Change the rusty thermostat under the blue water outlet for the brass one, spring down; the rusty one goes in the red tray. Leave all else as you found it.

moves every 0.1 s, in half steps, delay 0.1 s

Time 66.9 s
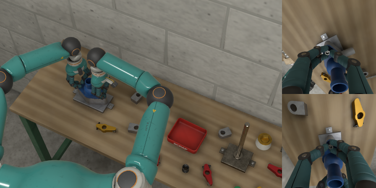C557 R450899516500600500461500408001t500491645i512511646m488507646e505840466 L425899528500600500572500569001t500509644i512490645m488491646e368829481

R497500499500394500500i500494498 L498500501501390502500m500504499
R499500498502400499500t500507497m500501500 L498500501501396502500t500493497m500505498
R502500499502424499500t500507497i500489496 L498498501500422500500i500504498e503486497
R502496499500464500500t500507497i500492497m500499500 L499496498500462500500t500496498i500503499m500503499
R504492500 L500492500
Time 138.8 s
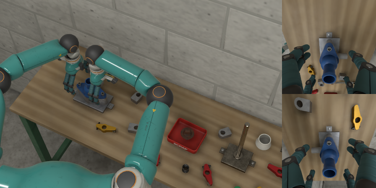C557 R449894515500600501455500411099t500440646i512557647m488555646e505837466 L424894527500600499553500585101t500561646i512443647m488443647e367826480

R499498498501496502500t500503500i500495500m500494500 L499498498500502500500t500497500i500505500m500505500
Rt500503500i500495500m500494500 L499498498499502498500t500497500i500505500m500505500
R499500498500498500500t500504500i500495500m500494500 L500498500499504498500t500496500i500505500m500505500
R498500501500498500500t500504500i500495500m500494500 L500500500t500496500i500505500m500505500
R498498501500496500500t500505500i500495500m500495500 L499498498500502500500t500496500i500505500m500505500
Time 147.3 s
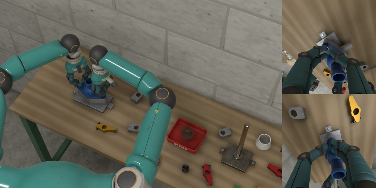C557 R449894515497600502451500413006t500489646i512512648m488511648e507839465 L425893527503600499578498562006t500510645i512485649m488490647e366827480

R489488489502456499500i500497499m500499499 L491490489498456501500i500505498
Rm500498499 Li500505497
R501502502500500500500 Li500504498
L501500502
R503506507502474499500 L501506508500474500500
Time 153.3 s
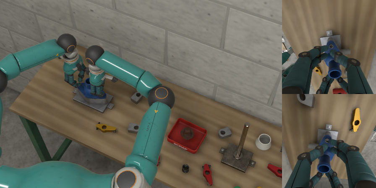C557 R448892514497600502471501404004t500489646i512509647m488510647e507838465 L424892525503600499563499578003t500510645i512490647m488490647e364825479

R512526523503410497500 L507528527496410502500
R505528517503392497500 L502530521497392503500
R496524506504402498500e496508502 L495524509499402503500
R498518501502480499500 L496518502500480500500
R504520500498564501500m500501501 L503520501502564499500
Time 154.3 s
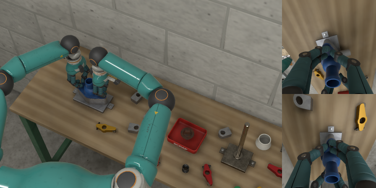C557 R450898516497600502438500421002t500489646i512507645m488508646e508841465 L426897528503600499586498550001t500510645i512494644m488490647e368829480

R507506495496600502500i500504502e506500499 L502508495501600497500i500493505
R504498500497522499500i500505502m500504503e502496499 L500500500500522500500i500493504
R500490504501438497500 L501494506496440502500i500493504
R496490506503396497500 L498494510496398502500
R495494504503384497500i500499500 L496496506496386502500i500495502
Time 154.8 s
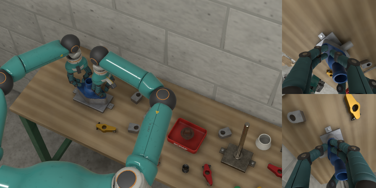C557 R451896517497600502441500419006t500489646i512512647m488511648e508840465 L426896528503600498585498553004t500510645i512488649m488490647e368829480

R494498502503382497500e494496501 L493498505496382502500i500497501
R490502502506382498500m500498499 L493502505496382502500i500502499
R490510502506386498500m500498498 L492510506497386503500i500504497
R493520499504404498500 L493520503497404503500
R500520500500482500500 L500518500500482500500i500503498
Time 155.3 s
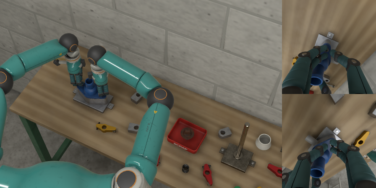C557 R449897517497600502540503409003t500489646i512510647m488508645e506841466 L424897529503600498497502600004t500510645i512489647m488490647e369827480

R505520502496564502500m500501501e502504499 L506514499501564497500i500503499
R508520503496606502500e506500498 L509512501503606497500
R512516502496618502500m500504503e508502499 L510508498504618498500m500501499
R510514498494620502500m500504503e508506499 L509504496504620498500i500504499
R509514496494620502500e509504496 L508502494503620497500i500505499
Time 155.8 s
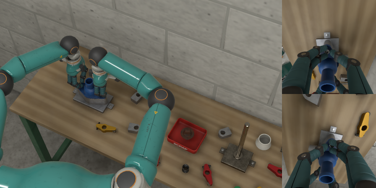C557 R450898516497600502457500410002t500489646i512508646m488507645e507841465 L425899528502600499573499568004t500510645i512488647m488491646e368830481

R508510494496618502500m500505504 L508500492503618497500i500506499
R507506495496600502500i500503501m500506504 L508494492503600497500
R504498498497522499500 L506486498499522498500i500507498
R500490504501438497500i500503501m500506503 L505482502498440501500i500508497e507482497
R496490506503396497500 L502486506496398502500i500508497e512480497
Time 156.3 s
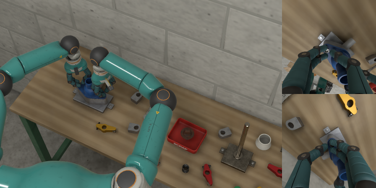C557 R451897516497600501426499433005t500489646i512510647m488511648e508841465 L426897528503600498594498535004t500510645i512489648m488491646e367830480

R495494504506386498500i500499500 L501492506496386502500i500507497
R494498502506382498500m500502500e494496502 L496498506497382503500i500502499
R493502503503382497500m500499499 L493502505497382503500i500497501
R492508501503386497500m500497498 L492512506496386502500
R493518499504404498500m500496498 L493518503498404501500i500497501
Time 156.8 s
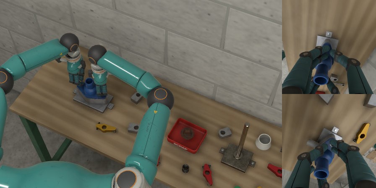C557 R449897517497600502525502403005t500489646i512510647m488512648e506841466 L425896529503600498513501599002t500510645i512492646m488491646e369827480

R500518500502482499500m500497498 L500518500500482500500
R508518503498564501500e506504498 L504518498502564499500i500497501
R510518504495606504500e508500499 L508518499502606499500i500496502
R510516502494618502500i500503501 L508516499502618499500i500494503
R511516500496620502500i500504502 L507514497504622498500i500493504
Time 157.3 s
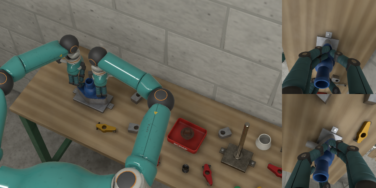C557 R450898516497600502478501402002t500489646i512506645m488509646e507841466 L426897529503600499556499583001t500510645i512494643m488491646e369829480

R510514498496620502500i500505503 L506514493503622497500i500493505
R509510496494618502500i500506503m500500501e509500496 L503510492501618497500i500493505
R507506497496600502500i500507503e507496497 L503506492502598499500i500492506
R504498500499520498500m500500501e502494499 L502498499500520500500i500491505
R499488503501438497500i500507503m500499501 L499492503496438502500i500492505e503488497
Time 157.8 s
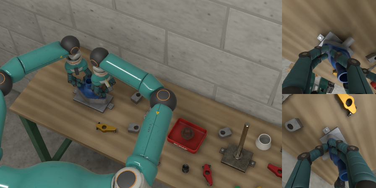C557 R451897516497600502416499446004t500489646i512509646m488510646e509841465 L426896527503600499598497519002t500510645i512491647m488491646e367830481

R486478493503396497500i500505502 L491482493496398502500e491470495
R477470482504394498500i500501500 L484474483496394502500i500495502
R481480486502432499500i500497499 L489480485498432501500i500503498
R492494497 L496494495i500505497
Ri500497499 L500502500i500505497
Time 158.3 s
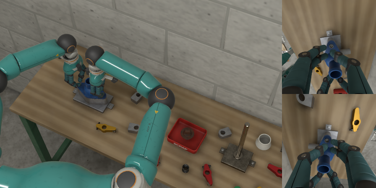C557 R447893514497600502469501405004t500489646i512511647m488509647e507839465 L424892525503600499565499576004t500510645i512488648m488491646e364824479

Rm500501500
R503502501500492500500 L501502502500492500500
R507512512502452499500 L504514516498452501500
R512524523504410498500 L507528527496410502500
R505528517503392497500e496510500 L503530523496392502500
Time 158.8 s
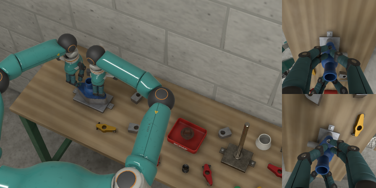C557 R449895516497600502503502400004t500489646i512510647m488510647e507841466 L425895528503600498535501594003t500510645i512490647m488491646e368826480

R499524507503402497500 L496524510498402501500
R498518501502480499500 L498518501500480500500
R505520502498564501500 L504520498502564499500
R508520503497606503500 L506518499504606498500i500497502
R510518502496618502500e508504499 L506518499504618498500i500496503
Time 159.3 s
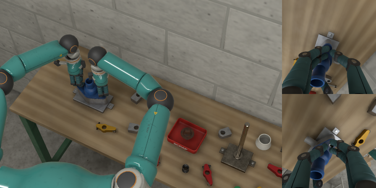C557 R450897516497600502500502400002t500489646i512510647m488507644e507842465 L425897529503600499537500593001t500510645i512494644m488491646e368828480

R509518501494620502500m500504503e508500499 L506516498502622499500i500494504
R508516499494620502500m500505504e509502496 L505516496501620497500
R508514499496616502500m500506505e507502497 L505512496501616497500i500493505
R507508497496598500500m500507505 L502508495501600497500i500493505
R504498500497522499500m500506504 L500500500500522500500i500493505
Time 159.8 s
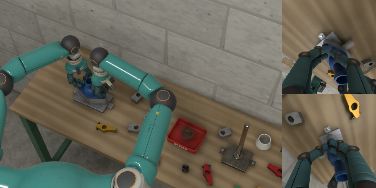C557 R451897516497600502414498449003t500489646i512509646m488509647e509841465 L426897527503600498599497515002t500510645i512492645m488491646e368830480

R501490506501440497500 L500494504498440501500
R496490506503396497500 L497494508496398502500i500493504
R493494503503384497500m500502500e494494501 L495498509496384502500
R494500501505382496500e494494502 L494500507496382502500i500497501e504486498
R493502503506382498500m500500499 L493502505496384502500i500498500
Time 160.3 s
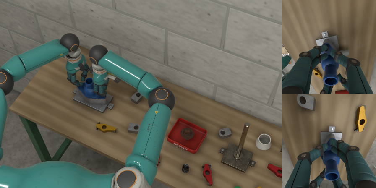C557 R450896517497600502482502402005t500489646i512509647m488513649e507841466 L426896529503600498554500584004t500510645i512487649m488491646e369828480

R492510501504386498500m500498498 L491510504497386503500i500499499
R491518499504404498500m500497498 L493518503497404503500i500500499
R498520501500482500500 L500520500500482500500
R505522502496564502500e502504499 L506522499502564499500i500499500
R508520503496606502500 L509520501504606498500i500498501
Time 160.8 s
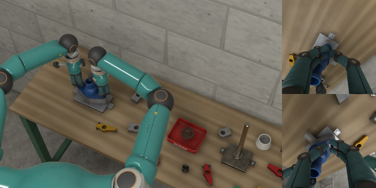C557 R449897516497600502521503402002t500489646i512509647m488507644e506842466 L425897529503600499517501599003t500510645i512490646m488491646e369827480

R510518502496618502500m500503503 L508520499503618497500
R509518501494620502500 L507520497503622497500
R508516499494620502500m500505504e507504497 L507518495503620497500i500499503
R508514499494618502500m500506505e507498497 L507514495501618497500
R508508499496600502500 L504510494501600497500
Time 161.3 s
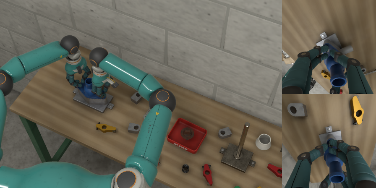C557 R451898516497600502423499436002t500489646i512509646m488507645e508842465 L426897527503600498595498531002t500510645i512492645m488491646e368830480

R504498500497522499500m500506504 L504500498499522498500i500497504
R502490506501440497500m500505503 L502494506498440501500i500496504
R498490505503396497500 L499494509496398502500i500495503
R495494504505384496500e491494504 L495496509496384502500e506486498
R493500503503382497500m500501500 L493498505496382502500i500499500e503482497
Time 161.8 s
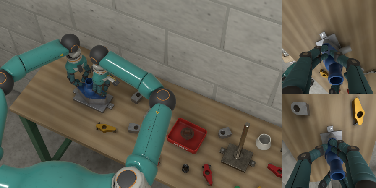C557 R450896517497600502461501408005t500489646i512509647m488512649e507841465 L426896529503600498571499571004t500510645i512488649m488491646e368828480

R494502501503382497500m500500499 L493500505497382503500i500502498
R494510501506386498500m500500499 L493510505497386503500
R494518501504404498500m500499498 L494520502496404502500
R500522500499482498500m500499499e498506501 L498520501500482500500
R505522502498564501500e504504498 L504520500502564499500
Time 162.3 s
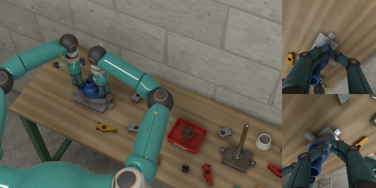C557 R449897516497600502537503407003t500489646i512509647m488509645e506842466 L425897529503600499500501600002t500510645i512492645m488491646e369827480

R508520503497606503500e506506499 L508518499502606499500
R510520502494618502500m500503503e509508496 L508518499503618497500i500497502
R509518501494620502500e506508499 L507518497503622497500i500496503
R508516499494620502500m500505504e506506499 L505514496504622498500
R508514499494618502500m500505505e507504497 L504512494502618499500i500494504
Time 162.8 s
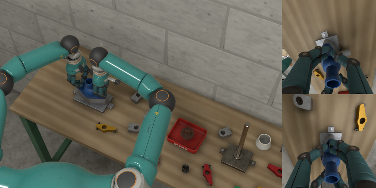C557 R450898516496600502439499421002t500489646i512509647m488506644e508842465 L426897528503600499587498550001t500510645i512494644m488491646e368830480

R508508499496600500500m500507505 L502508495501598497500i500493504
R505502502499522498500m500507505 L502500499499520498500i500493504
R500494504501438497500m500506504 L499490503496438502500i500494504
R487482495503396497500 L491480495496398502500
R476476484503394497500m500504502 L485474485498394501500i500499500
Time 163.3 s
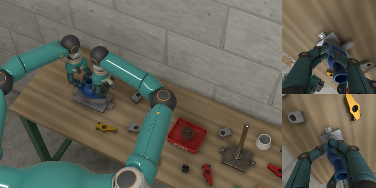C557 R450895515497600502442500419005t500489646i512509647m488513649e508841465 L426895527503600498585498553004t500510645i512487649m488491646e367828480

R481480486503432497500m500498498e491484504 L487482486498432501500i500503498
R491494495502476499500m500497497 L496494495498476501500
Rm500497498 L500502500
hold
hold
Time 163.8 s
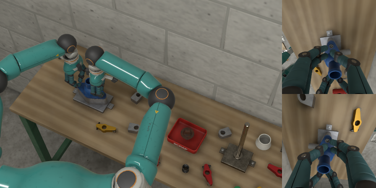C557 R448893514497600502469501405004t500489646i512509647m488510647e507839465 L424893525503600498564499576003t500510645i512490647m488491646e364825480

hold
hold
R501502497
hold
R500502500
hold
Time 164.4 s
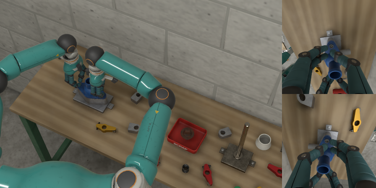C557 R448893514497600502469501405004t500489646i512509647m488510647e507840465 L424893525503600498565499576003t500510645i512490647m488491646e364825480

hold
R508512514500452500500 L504514516498452501500e520502500
R513524525501406497500 L506526530498406501500
R506528519503390497500 L504528524496390502500
R496524506504402498500 L496526510496402502500
R498520501502478499500 L498518501501480502500
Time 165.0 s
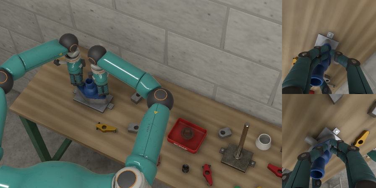C557 R449897517497600502539503408003t500489646i512509647m488508646e506843466 L425897529504600498497502600002t500510645i512491646m488491646e369827480

R504522500498562501500m500501501e506504498 L504520498502564499500
R508520503497606503500e506502499 L506520499504606498500
R508518503494618502500m500504503e509506496 L506518499503618497500
R509518501494620502500m500505504e506508499 L506516498501620497500i500496503
R508518499496620502500m500506504e511506495 L505516496504620498500i500495504
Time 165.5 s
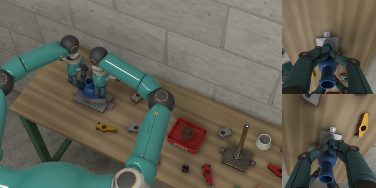C557 R450898516497600502457500410002t500489646i512509647m488506644e507842465 L426898528503600498573499568001t500510645i512494644m488491646e369830480

R507514497496618502500m500507505e511504495 L504512494504618498500i500494504
R507510497494600501500m500508505 L503508497501600497500i500494505
R505500502497522499500m500509505 L501500502499522498500i500494504
R502494506501438497500 L499494507498438501500i500494504
R496494506503396497500m500508504 L496494510496396502500
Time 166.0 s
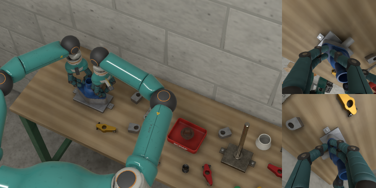C557 R451897516497600502426499433004t500489646i512509647m488510647e508842465 L426897528503600499594498535003t500510645i512490647m488491646e368830480

R492496506503384497500e490494502 L495496509496386502500
R491500504505382496500e489494505 L493498505496384502500
R492502501506382498500m500502500e493498503 L493502505496384502500i500503498e503486497
R492510501504386498500m500496498e493504503 L493510505496386502500
R494516501504404498500m500495497 L494518502497402503500i500504498
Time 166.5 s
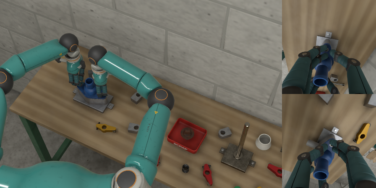C557 R449897517497600502525503403006t500489646i512509647m488514649e506842466 L425897530504600499514501599004t500510645i512489648m488491646e369827480

R500520500500482500500m500495498 L497520499498480501500i500502499
R508518503498564501500m500497499 L503520501502564499500
R510516504496606502500m500497499 L507520501504606498500
R510516502494618502500i500503502e507502497 L506518499504618498500i500497502
R511514500494620502500i500505502m500496499 L505516496504622498500i500496503
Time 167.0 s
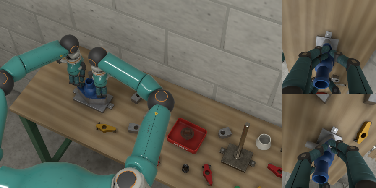C557 R450898516497600502478501402002t500489646i512504644m488511647e507843466 L426898529503600499556499583001t500510645i512494644m488491646e369829480

R510512498496622502500i500507503 L504516494503622497500i500495504
R509508496496618502500i500509504 L502512495501618497500i500495504
R507502497496598502500i500510504m500495499 L502508495502598499500i500494505
R505494502498522501500i500511505e504490498 L503500501500522500500
R501488506501440497500i500510504 L501494506498440501500i500494504
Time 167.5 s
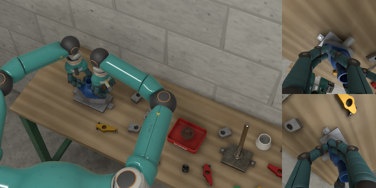C557 R451898516497600502416498447004t500489646i512508646m488511647e509843465 L426897527503600498598497518002t500510645i512492647m488491646e368830481

R499490507503396497500i500508503m500495499 L497494508496398502500e506486498
R495494504503384497500i500501500 L494496507496384502500
R493498503506382498500i500496498m500501500 L494500507496382502500i500499500
R490502502506382498500i500495498 L494502507496384502500i500503498
R489512500504386498500m500503501e493500503 L493510505496386502500
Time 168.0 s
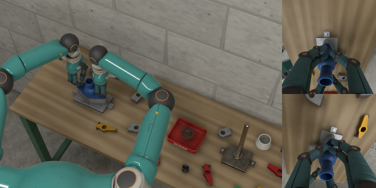C557 R450896517497600502493502400004t500489646i512513648m488507646e507842466 L425896529503600498544500590004t500510645i512487649m488491646e368828480

R494518501503404497500 L493518503497404503500i500503498
R500518500502482499500m500502501 L497520499500482500500
R505520502496564502500m500504502 L504520498502564499500
R508520503494606502500 L506518499502606499500e505512502
R510520502494618502500m500506504 L506518499502618499500i500497502
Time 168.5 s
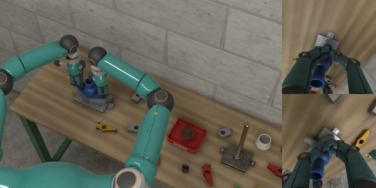C557 R449898517497600502500502400001t500489646i512510647m488504644e506843466 L425898529503600498537500593001t500510645i512493644m488491646e369828480

R510516498494620502500m500509504e513504495 L506516498503620497500i500496503
R509516496496622502500m500510505e510502498 L505516496503620497500i500496504
R509512496496618502500m500511505e508502499 L504512494503618497500i500495504
R507508495494598502500m500513506e507502497 L502508495502600499500i500495504
R504498500497520499500i500499500m500514506 L503500501500522500500i500494504
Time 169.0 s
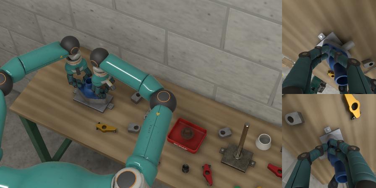C557 R451898516497600502414498449002t500489646i512510647m488505644e509843465 L426897527503600499599497515002t500510645i512492645m488491646e368830480

R498490501501438497500i500499500m500514506 L500490504498438501500
R483480492503396497500m500513505 L490480496496396502500i500495503
R472474481503394497500 L482474484496394502500i500499501
R481480486501432497500m500498499 L487482486498434501500i500502498
Rm500492497 L496496495500476500500i500503498
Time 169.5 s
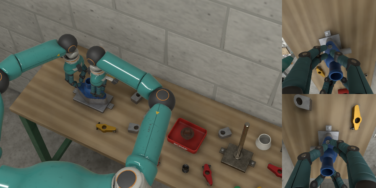C557 R448893513497600502467501406008t500489646i512509647m488518650e507841465 L424893525503600499566499575004t500510645i512488648m488491646e364825480

R501502502m500492497 L502502499
R500502500m500495498
R501502502500492500500 L501502502500492500500
R507512512502452499500e500500500 L504514516498452501500
R512524523504410498500e498506501 L507526527496410502500
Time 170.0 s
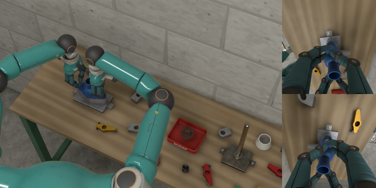C557 R448894515497600502484501401004t500489646i512509647m488510647e506841466 L424894527503600499552499585003t500510645i512490647m488491646e366826480

R506528519504392498500e496512502 L503530523496392502500
R496524506504402498500e496512502 L496524510496404502500
R498518501502480499500 L498518501500480500500
R504520500498564501500 L504520498502562499500
R508520503494606502500 L506518499502606499500
